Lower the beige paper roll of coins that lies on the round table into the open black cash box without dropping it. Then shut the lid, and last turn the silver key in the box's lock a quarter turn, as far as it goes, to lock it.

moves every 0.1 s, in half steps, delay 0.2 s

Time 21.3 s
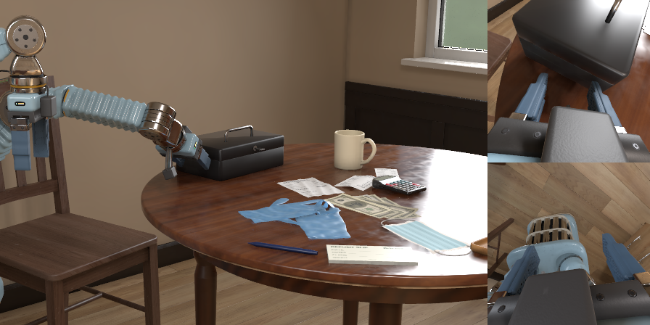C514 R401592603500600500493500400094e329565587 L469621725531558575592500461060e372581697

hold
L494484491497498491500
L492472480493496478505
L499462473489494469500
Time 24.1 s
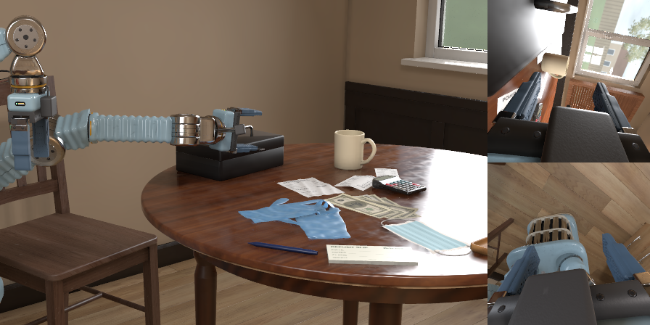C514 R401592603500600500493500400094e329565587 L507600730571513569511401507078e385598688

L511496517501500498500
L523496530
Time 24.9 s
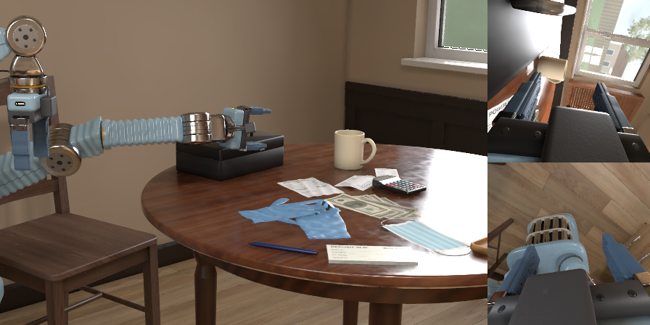C514 R401592603500600500493500400094e329565587 L513601737571512570511401507078e392606696

L498514499
L497514501
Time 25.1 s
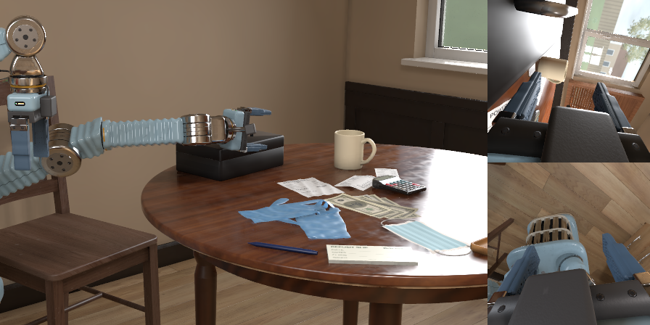C514 R401592603500600500493500400094e329565587 L513602737571512570511401507078e392606696

L497518501
R500498500 L497522501
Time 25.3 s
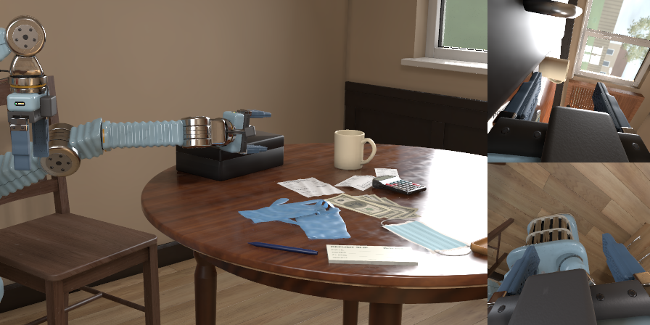C514 R401592603500600500493500400094e329565587 L513603737571512570510401506076e392606695

L497520501
L497516501
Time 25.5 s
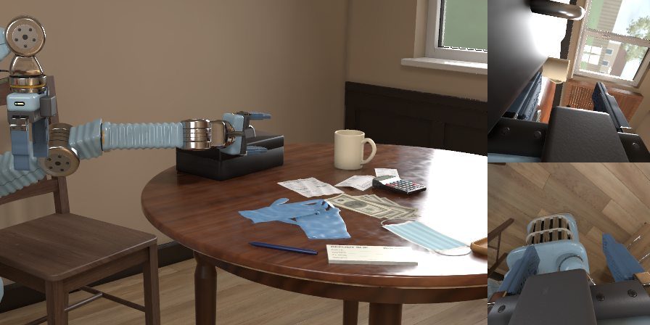C514 R401592603500600500493500400094e329565587 L513604737571511570510401506075e392606694

L498504503500500500500
L501502506
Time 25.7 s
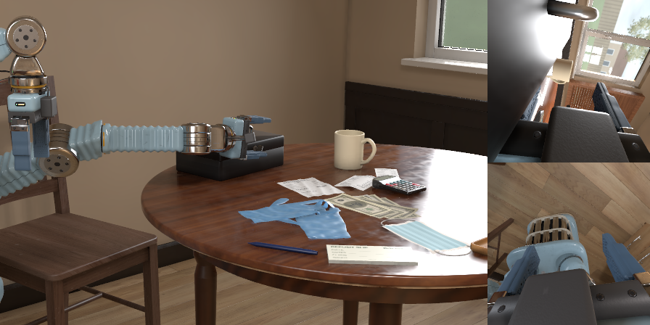C514 R401592603500600500493500400094e329565587 L513606737571512570510401506077e391606693

L503502507
L503502509
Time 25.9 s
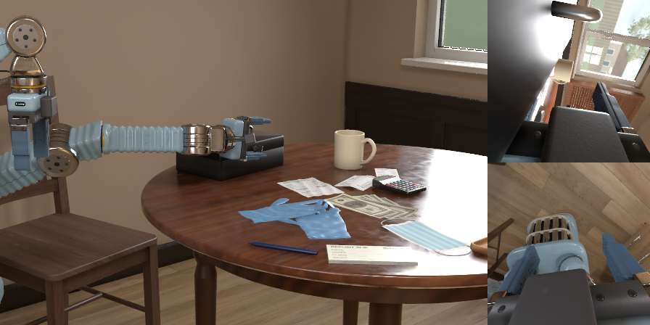C514 R401592602500600500493500400094e329565587 L513607737571512569510401506077e391606693

L503502509
hold
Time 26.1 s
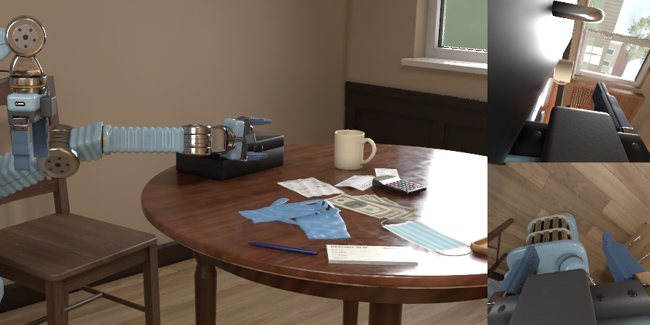C514 R401592602500600500493500400094e329565587 L513607737571512570510401506077e392607693

L503500507
hold
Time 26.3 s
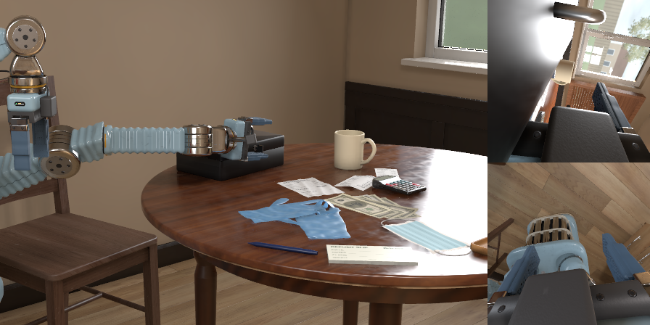C514 R401592602500600500493500400094e329565587 L514607738571512570511401506077e392607694

hold
hold
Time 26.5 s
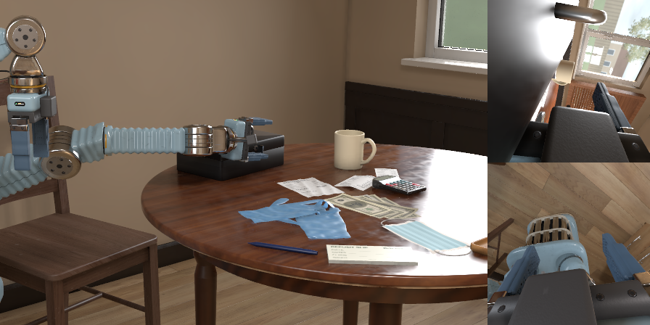C514 R401592602500600500493500400094e329565587 L514608738571512570511401506077e392608694

L489494488
L480490472502500501504
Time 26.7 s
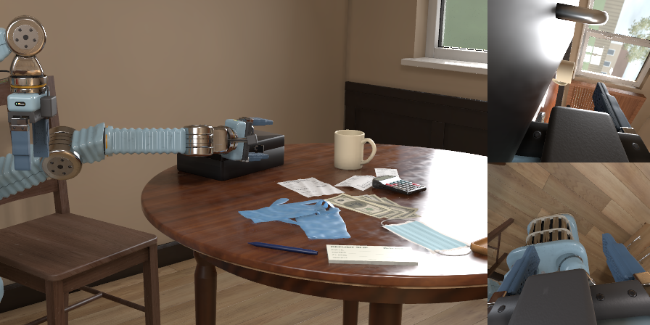C514 R401592603500600500493500400094e329565587 L514608738571512570511401506077e393608695

L471476454507502504500
L466466446511502509505
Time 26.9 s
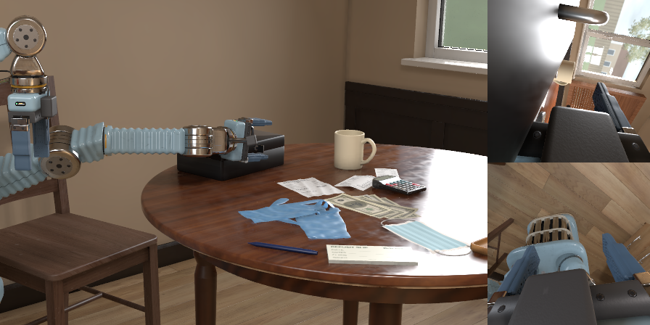C514 R401592603500600500493500400094e329565587 L513608737571512570511401506078e392607694

L465454441516502516500
L466450439518502519504
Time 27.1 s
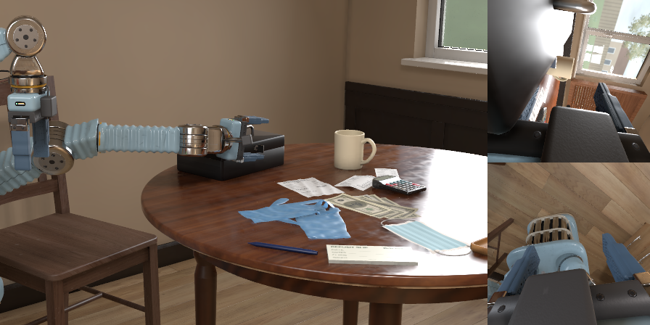C514 R401592603500600500493500400094e329565587 L510606732571511569513401503086e389604690

L470454444517502518500
L475460455514502514500
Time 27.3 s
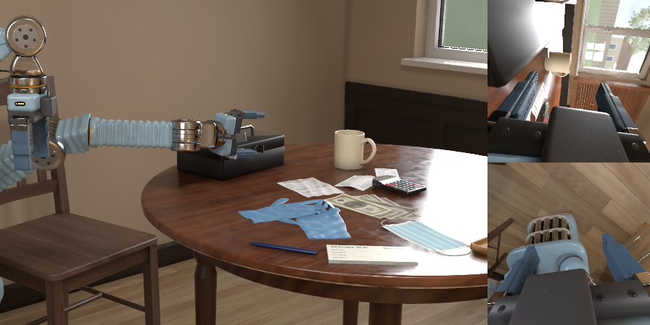C514 R401592603500600500493500400094e329565587 L507601726571512569519402497090e386600686

L487476477509502508500
hold
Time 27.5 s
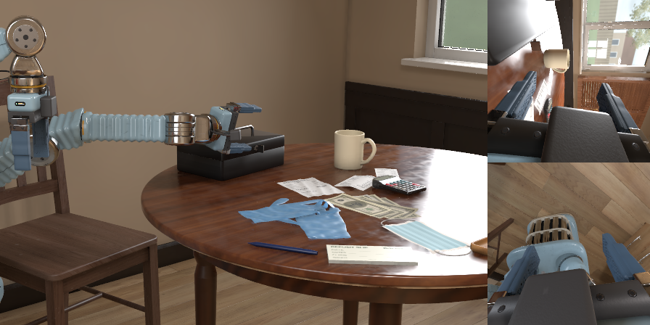C514 R401592602500600500493500400094e329565587 L504597720571512569525403491090e383597684

L497496501
hold
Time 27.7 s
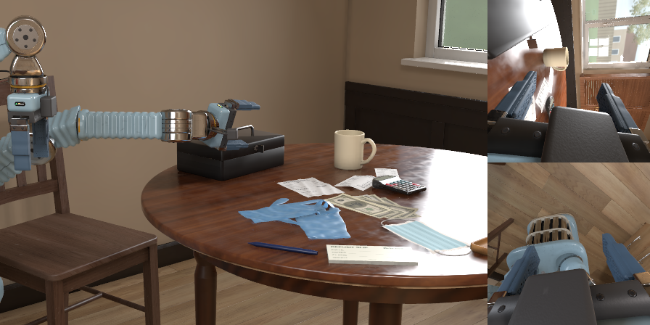C514 R401592602500600500493500400094e329565587 L503595718571512569527404488090e382596683

hold
hold
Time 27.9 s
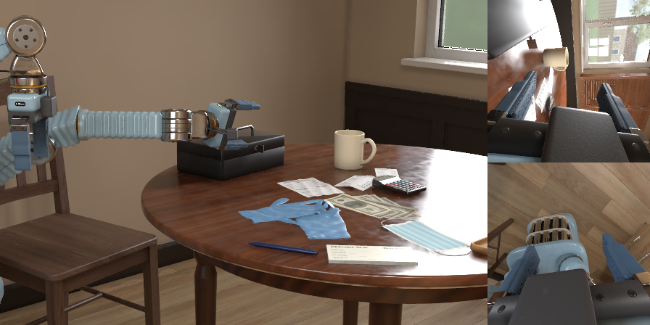C514 R401592603500600500493500400094e329565587 L503595718571512569527404488090e382596683

hold
hold
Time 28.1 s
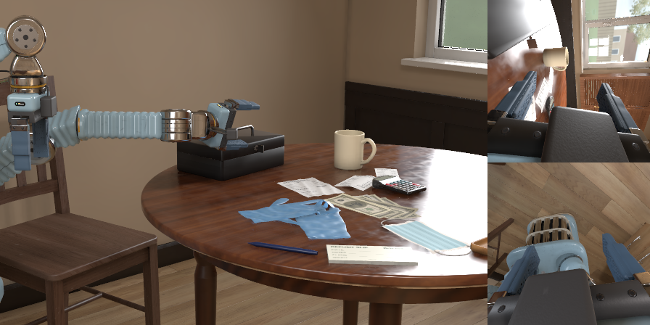C514 R401592602500600500493500400094e329565587 L503595718571512569527404488090e382596683

hold
hold
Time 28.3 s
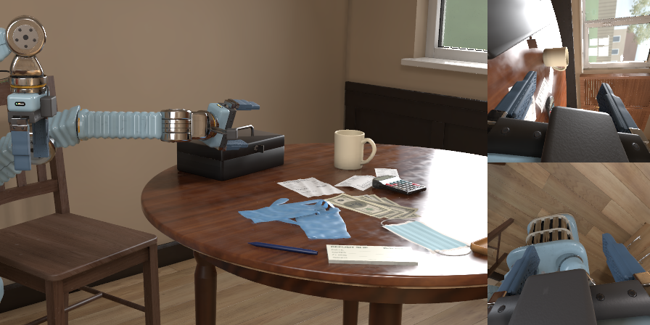C514 R401592602500600500493500400094e329565587 L503595718571512569527404488090e382596683

hold
hold
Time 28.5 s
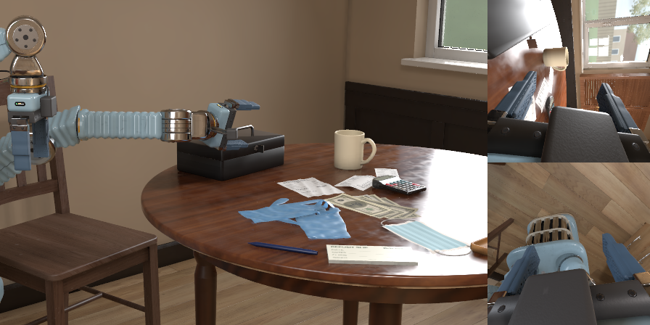C514 R401592602500600500493500400094e329565587 L503595718571512569527404488090e382596683

hold
hold
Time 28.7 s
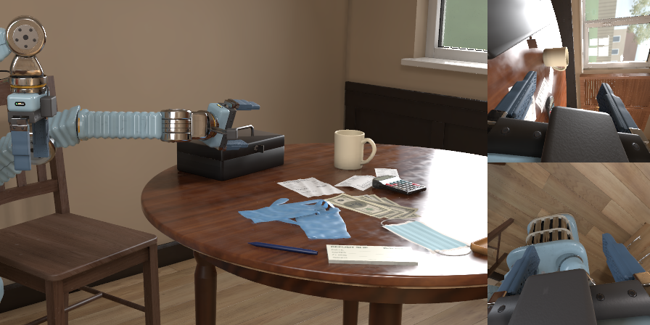C514 R401592602500600500493500400094e329565587 L503595718571512569527404488090e382596683

done
